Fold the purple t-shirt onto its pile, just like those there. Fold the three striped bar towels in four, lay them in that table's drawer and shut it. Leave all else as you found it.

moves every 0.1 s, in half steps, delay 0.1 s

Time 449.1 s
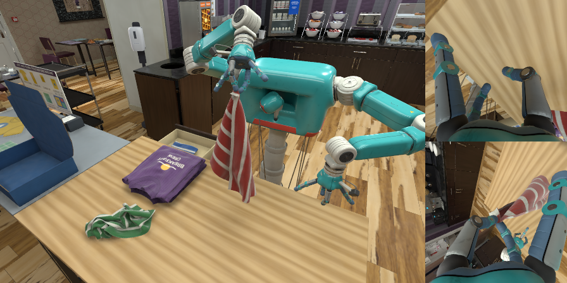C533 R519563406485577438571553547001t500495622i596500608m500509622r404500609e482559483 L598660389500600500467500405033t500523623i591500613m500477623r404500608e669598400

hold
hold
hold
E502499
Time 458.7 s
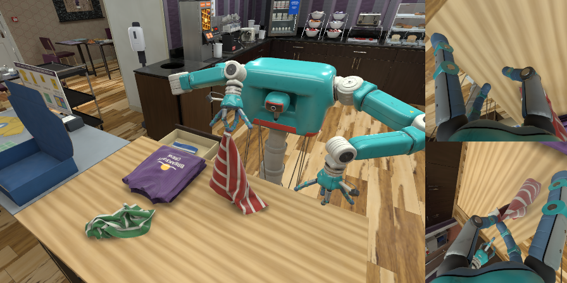C533 R512612431487585448567546558001t500495622i596500608m500509622r404500609e460588497 L598660389500600500467500405033t500523623i591500613m500477623r404500608e669598400

R469528525507498500500
R471528526507498500500
R471528526507496500500
R470528524507496500500
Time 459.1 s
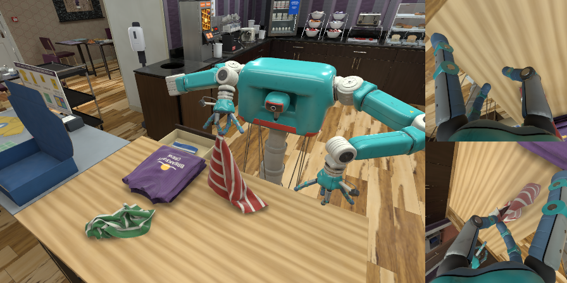C533 R505619437488587453566542562001t500495622i596500608m500509622r404500609e455591505 L598660389500600500467500405033t500523623i591500613m500477623r404500608e669598400

R472524523505496501500
R475522521505498501500
R481516518505498501500
R488510514
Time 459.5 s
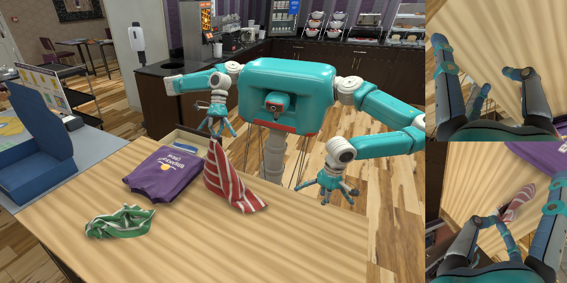C533 R500624441489589456564540565001t500495622i596500608m500509622r404500609e452593510 L598660389500600500467500405033t500523623i591500613m500477623r404500608e669598400

R493504509
hold
hold
hold
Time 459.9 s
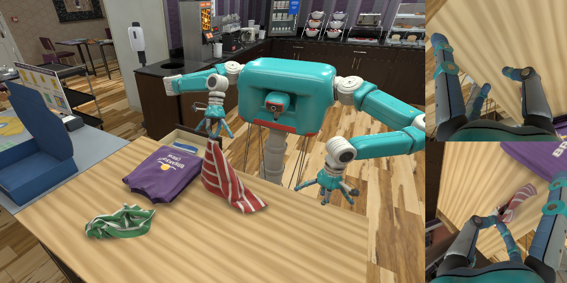C533 R498626443489590457563539566001t500495622i596500608m500509622r404500609e451594512 L598660389500600500467500405033t500523623i591500613m500477623r404500608e669598400

E500504
E500522
E500550
E500576
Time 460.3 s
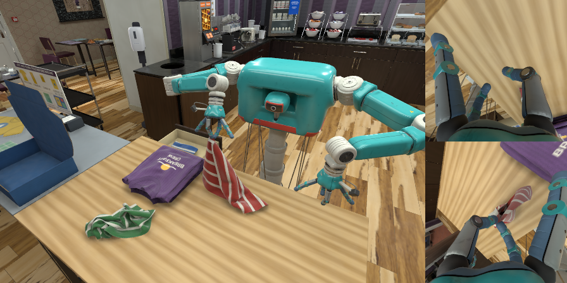C533 R498626443489590457563539566001t500495622i596500608m500509622r404500609e451594512 L598660389500600500467500405033t500523623i591500613m500477623r404500608e669598400

E500585
E500572
hold
hold
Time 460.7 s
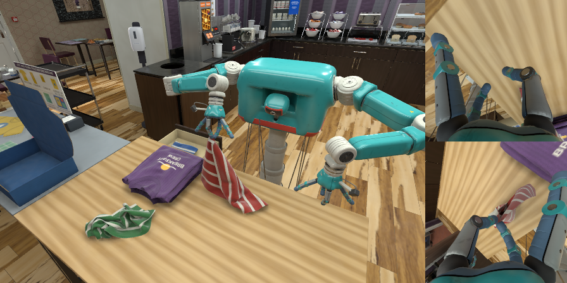C533 R498626443489590457563539566001t500495622i596500608m500509622r404500609e451594512 L598660389500600500467500405033t500523623i591500613m500477623r404500608e669598400

hold
hold
hold
hold
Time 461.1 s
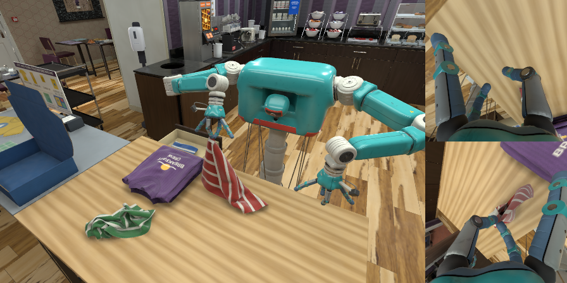C533 R498626443489590457563539566001t500495622i596500608m500509622r404500609e451594512 L598660389500600500467500405033t500523623i591500613m500477623r404500608e669598400

hold
hold
hold
hold
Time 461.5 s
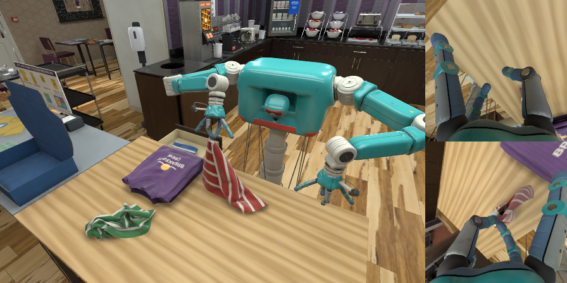C533 R498626443489590457563539566001t500495622i596500608m500509622r404500609e451594512 L598660389500600500467500405033t500523623i591500613m500477623r404500608e669598400

hold
hold
hold
hold
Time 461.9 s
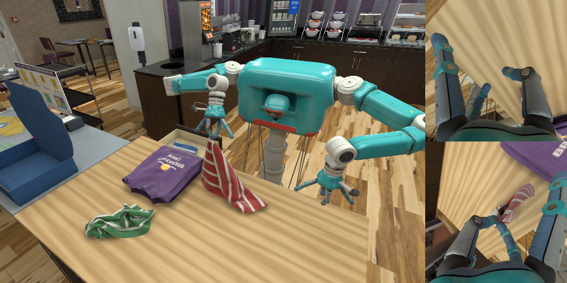C533 R498626443489590457563539566001t500495622i596500608m500509622r404500609e451594512 L598660389500600500467500405033t500523623i591500613m500477623r404500608e669598400

hold
hold
hold
hold
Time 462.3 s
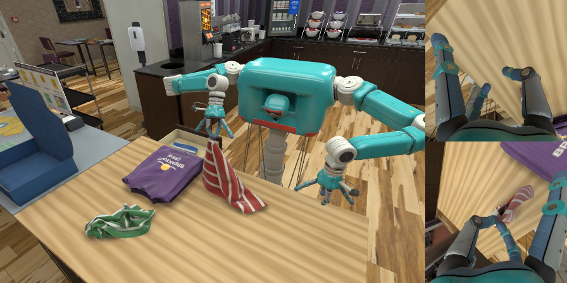C533 R498626443489590457563539566001t500495622i596500608m500509622r404500609e451594512 L598660389500600500467500405033t500523623i591500613m500477623r404500608e669598400

L481498500500502500500t500495500i505500495m500505500
L461500497t500494497i505500496m500510496r501500501
L444502496500504500500t500497500m500504500r499500500
L432504496500506500500t500495498m500508497r501500501
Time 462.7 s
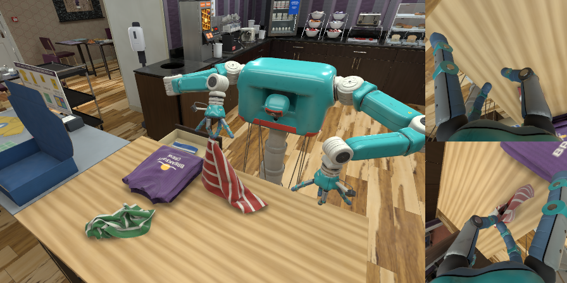C533 R498626443489590457563539566001t500495622i596500608m500509622r404500609e451594512 L592661388500600500466500406022t500518622i593500611m500483622r404500609e662600398

L428506496498506501500t500489495i499500500m500516492r504500503
L427508499498506501500t500499500i501500499m500502499r500500501
L429508502500506500500t500504503m500493503
L429508505500506500500r497500498
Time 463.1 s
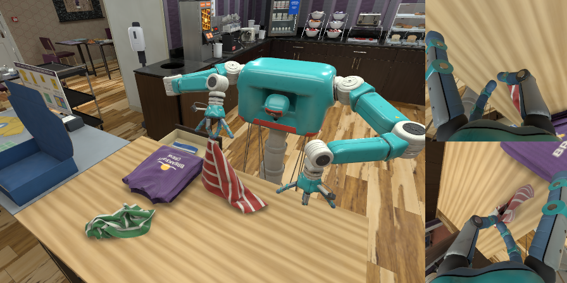C533 R498626443489590457563540566001t500495622i596500608m500509622r404500609e451594512 L577663387500600500462500408009t500513620i595500610m500491619r406500610e646604396

L430510507498506501500
L431512508498506501500
L433516512500506500500
L433516512500506500500
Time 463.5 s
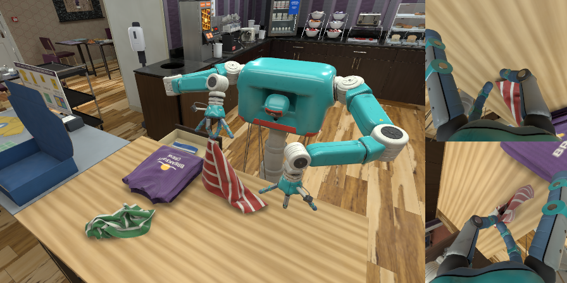C533 R498626443489590457563540566001t500495622i596500608m500509622r404500609e451594512 L561666388500600500458500409022t500518623i596500609m500482623r403500608e631606398

L431518513498506501500
L432520515498506501500
L439520515
L446518515500504500500
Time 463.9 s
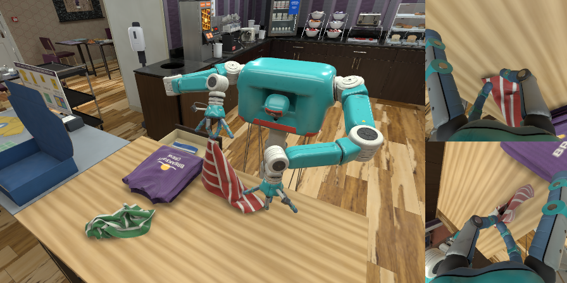C533 R498626443489590457563539566001t500495622i596500608m500509622r404500609e451594512 L546671391500600500454500411022t500518623i596500609m500482623r403500608e615609402

L460514514
L471508510499502503500
L485504506
hold
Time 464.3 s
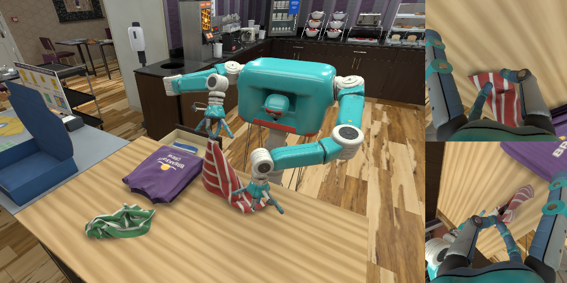C533 R498626443489590457563539566001t500495622i596500608m500509622r404500609e451594512 L538674393500600500452500412022t500518623i596500609m500482623r403500608e609610406

hold
hold
R510484494 L506494499
R521470485500498500500 L513494495
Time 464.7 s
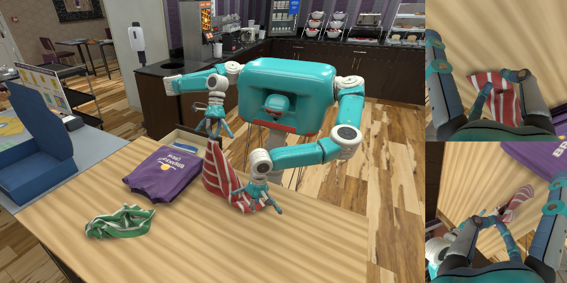C533 R498625442489590457564539566001t500495622i596500608m500509622r404500609e451593511 L538674393500600500452500412022t500518623i596500609m500482623r403500608e609610405

R531458477498496501500 L522492490
R533452474499496503500 L526490489
R537448471 L529488490
R537446471498498501500 L531486489
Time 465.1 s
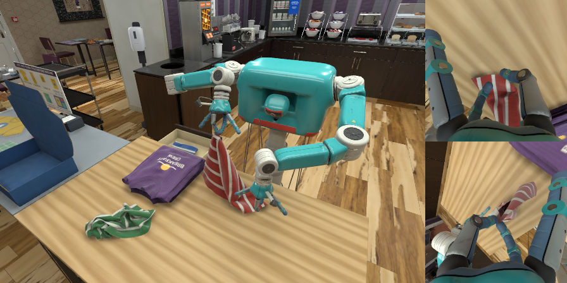C533 R505615436489590457562540568001t500495622i596500608m500509622r404500609e456588502 L543673391500600500452500412022t500518623i596500609m500482623r403500608e614609403

R537446471498496501500 L535486489
R537448471499496503500 L535486489499502498500
R536448470498496504500 L535484489
R536446470 L537482488
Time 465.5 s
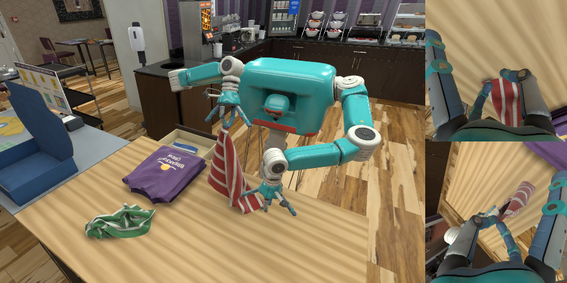C533 R512604429489589455559542569001t500495622i596500608m500509622r404500609e463581493 L550670388500600499451500413022t500518623i596500609m500482623r403500608e621608400

R537446471498496501500e536456470 L541482487
R537446471499494503500e533440481 L543482486500498500500
R537444469499490503500e537440480 L546478487500496500500
R538440466500488504500e545456474 L551476488502496499500
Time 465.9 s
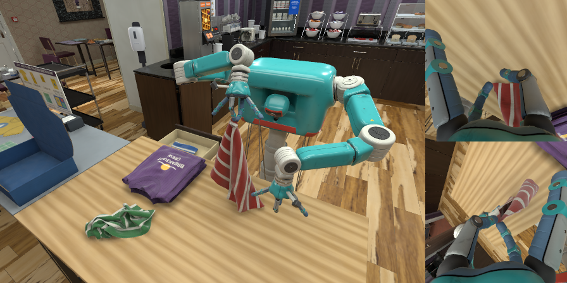C533 R520593422489589455555543571001t500495622i596500608m500509622r404500609e471569487 L560666385500600499453499412022t500518623i596500609m500482623r403500608e630605397

R541438464500488504500 L558472489502494499500
R541438464500488504500 L563472489500494500500
R538440466500486504500 L563470489500496500500
R536444470500486504500 L559470491500496500500
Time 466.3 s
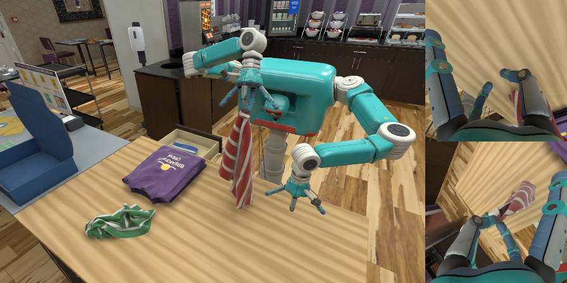C533 R528582415490589455548544576001t500495622i596500608m500509622r404500609e480563483 L571662382500600500456500410022t500518623i596500609m500482623r403500608e640603396

R529454474500488504500 L553472492500494500500
R524464477499486505500 L547476493500494500500
R515474482501480509500 L536482495500492500500
R509480488503474512500 L530484496500490500500
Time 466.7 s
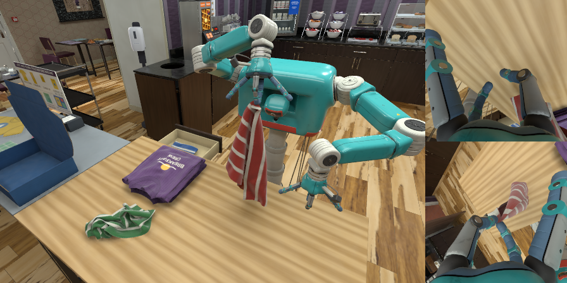C533 R534572408492588454535546582001t500495622i596500608m500509622r404500609e492556479 L583656380500600500461500408022t500518623i596500609m500482623r403500608e653599396

R508484490504472514500 L528486497500488500500
R508484490502470515500 L527486495500486500500
R507486491502470515500 L527486498500488500500
R505488492502470515500 L527488498500488500500
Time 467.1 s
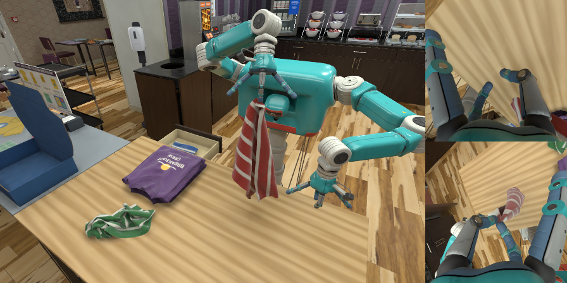C533 R535570406492589455511546588001t500495622i596500608m500509622r404500609e496554478 L589654379500600500469500405022t500518623i596500609m500482623r403500608e659597397

R505488492505470516500 L524488497500488500500
R505488492505470516500 L521488497500488500500
R506488494504470514500 L521490497499488498500
R504490495502468515500 L520490498501488497500
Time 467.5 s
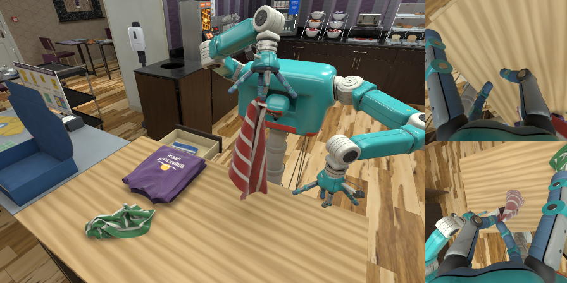C533 R536568403492589456485543589001t500495622i596500608m500509622r404500609e499552477 L594652378500600499478500402022t500518623i596500609m500482623r403500608e663595398

R503492494502468515500 L516490500500488500500
R503492494504470514500 L516492500500486500500
R504494495505470516500 L513494499500486500500
R502494496505470516500 L509492499500488500500
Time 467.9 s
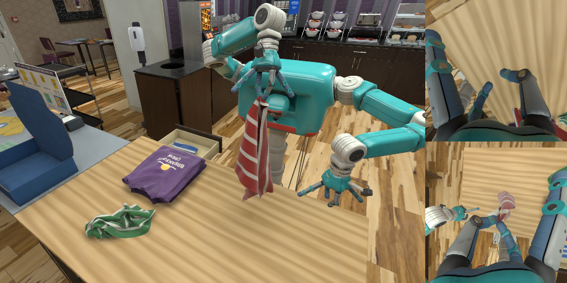C533 R536567402492590457460537584001t500495622i596500608m500509622r404500609e502551477 L597651378501600500488500401022t500518623i596500609m500482623r403500608e666594399

R502496496502470515500 L507492500500490500500
R502496496502470515500 L506494499500492500500
R502498496504468514500 L506496499500492500500
R502498496504468514500 L506496499500494500500
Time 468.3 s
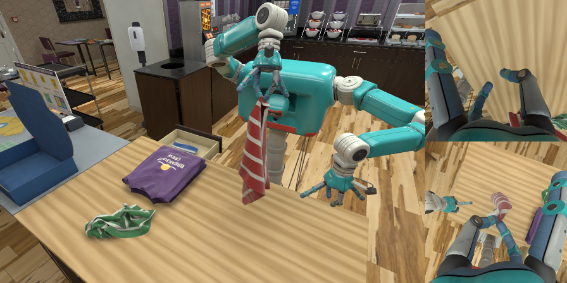C533 R537567401492590457438529573001t500495622i596500608m500509622r404500609e504551477 L598650377501600500495500400022t500518623i596500609m500482623r403500608e667594399

R502496496504468514500 L504494500500494500500
R502496496504470514500 L503494501
R502496496504470514500 L504496500500496500500
R502496496501468513500 L504496500500494500500
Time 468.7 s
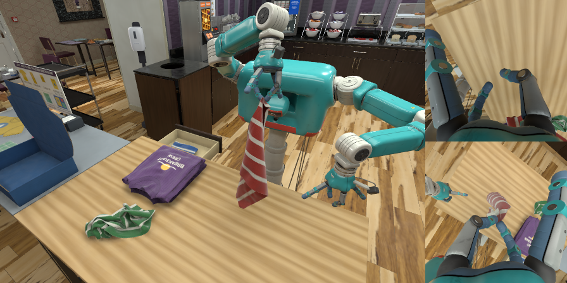C533 R537567399492591458422520559001t500495622i596500608m500509622r404500609e506550476 L599650377501600500498500400022t500518623i596500609m500482623r403500608e667594399

R502496496501468513500 L503496501500494500500
R501498497504470514500 L503496501500494500500
R502498499504470514500 L503496501
R503498498504468514500 L504496500500496500500
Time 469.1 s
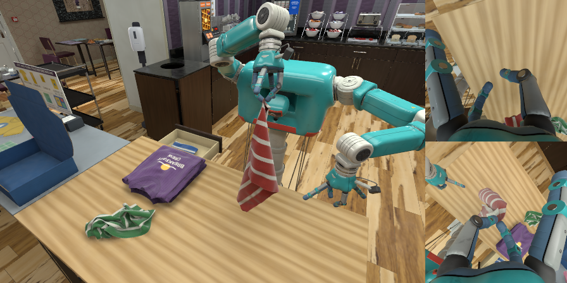C533 R537567398492591459408509537001t500495622i596500608m500509622r404500609e508550476 L599649376501600500503500400022t500518623i596500609m500482623r403500608e668593399

R501496497504468514500 L503496501500494500500
R501496497504470514500 L503496501500494500500
R502496499504470514500 L503496501500494500500
R502498499502470515500 L503496501498494501500
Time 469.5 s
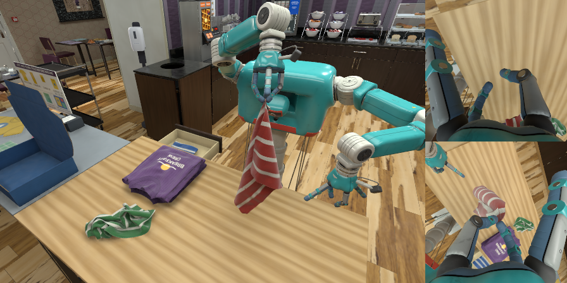C533 R537567397492591460401498514001t500495622i596500608m500509622r404500609e510550476 L600649376501600500507500400022t500518623i596500609m500482623r403500608e668593399

R500498500501472513500 L501496502498496501500
R500496500502474511500 L501496502500496500500
R500496500502480508500
R502496499501486506500 L501498502500498500500
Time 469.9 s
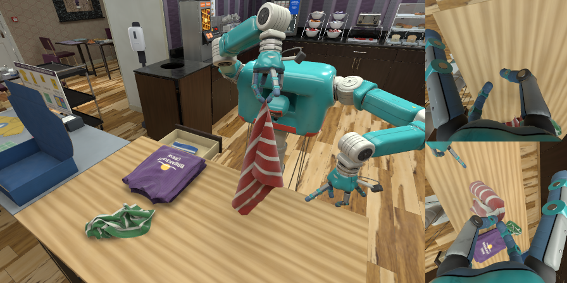C533 R537567397492591460401489495001t500495622i596500608m500509622r404500609e511550476 L600649376501600500510500400022t500518623i596500609m500482623r403500608e668593399

hold
R501496502501498502500
hold
hold
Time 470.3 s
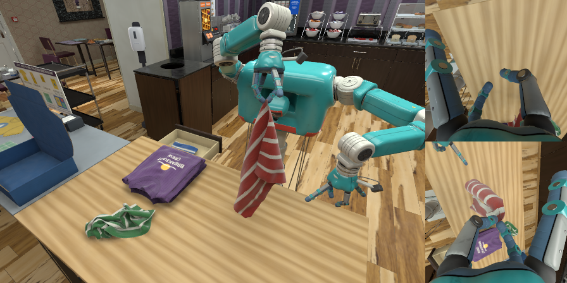C533 R537566396492591460401488492001t500495622i596500608m500509622r404500609e512550475 L600649376500600500510500401022t500518623i596500609m500482623r403500608e668593399

hold
E500492
E500471
E500447
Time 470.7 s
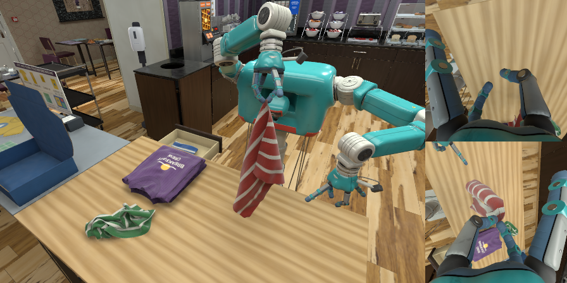C533 R537566396492591460401488492001t500495622i596500608m500509622r404500609e512550475 L600649376500600500510500401022t500518623i596500609m500482623r403500608e668593399

E500434
E500443
hold
hold
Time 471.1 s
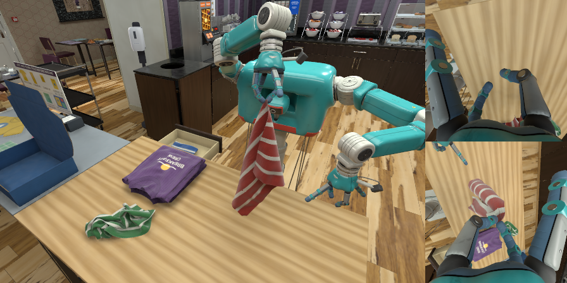C533 R537566396492591460401488492001t500495622i596500608m500509622r404500609e512550475 L600649376500600500510500401022t500518623i596500609m500482623r403500608e668593399

hold
hold
hold
hold
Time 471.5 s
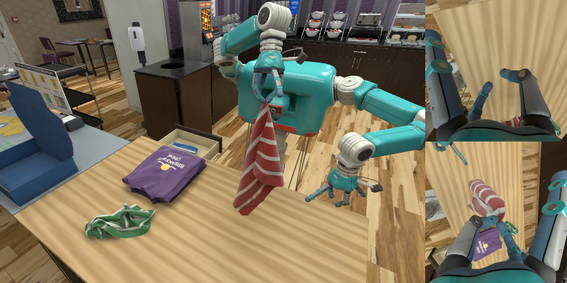C533 R537566396492591460401488492001t500495622i596500608m500509622r404500609e512550475 L600649376500600500510500401022t500518623i596500609m500482623r403500608e668593399

hold
hold
hold
hold
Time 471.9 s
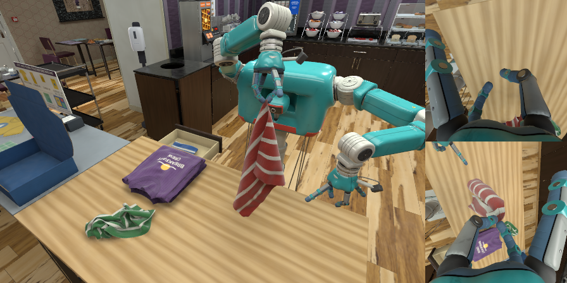C533 R537566396492591460401488492001t500495622i596500608m500509622r404500609e512550475 L600649376500600500510500401022t500518623i596500609m500482623r403500608e668593399

hold
hold
hold
hold
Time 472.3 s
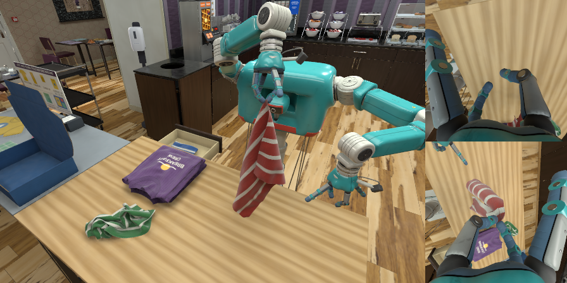C533 R537566396492591460401488492001t500495622i596500608m500509622r404500609e512550475 L600649376500600500510500401022t500518623i596500609m500482623r403500608e668593399

hold
hold
hold
hold
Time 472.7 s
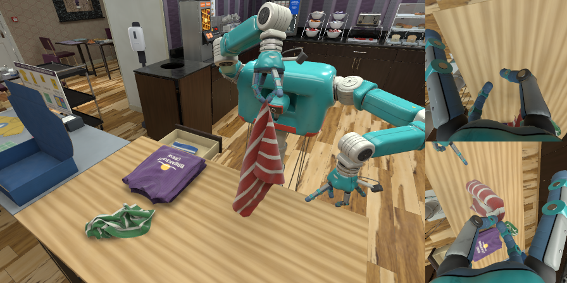C533 R537566396492591460401488492001t500495622i596500608m500509622r404500609e512550475 L600649376500600500510500401022t500518623i596500609m500482623r403500608e668593399

hold
hold
hold
hold
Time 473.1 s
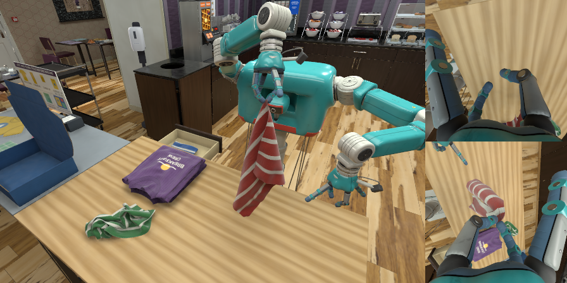C533 R537566396492591460401488492001t500495622i596500608m500509622r404500609e512550475 L600649376500600500510500401022t500518623i596500609m500482623r403500608e668593399

hold
hold
hold
hold
